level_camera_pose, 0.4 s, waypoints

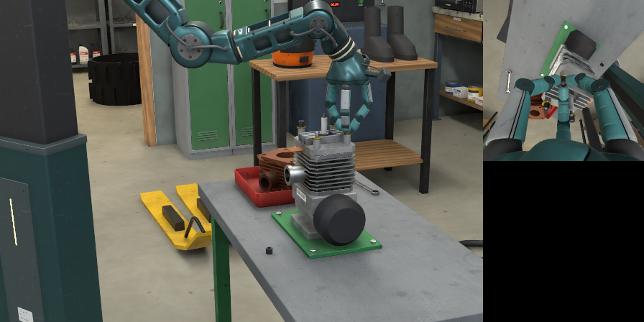R 218 405 1538, 0 100 0, -96 0 -27, 11, tips 0 -14 152, 11 7 151, -12 7 152. Base. Camera 664, -1 30 95, 100 3 0
R555601634500600500404500473011t500500500i500500500m500500500 B500500500

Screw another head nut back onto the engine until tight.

R555601634500600499443499418013t500497501i503502501m502499500
